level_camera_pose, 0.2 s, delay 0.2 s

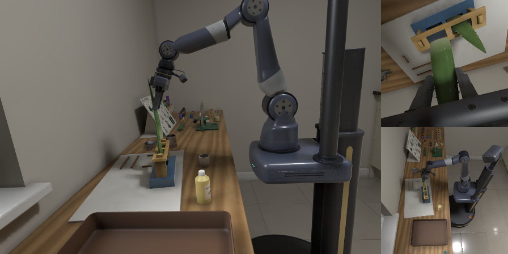R -150 126 914, -34 94 -4, -4 -5 -100, 41. Base. Camera 1233, -2 24 97, 100 8 0
R463531478466594496496495400041 B500500500

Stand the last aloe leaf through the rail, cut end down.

R465534478461592499503501400040
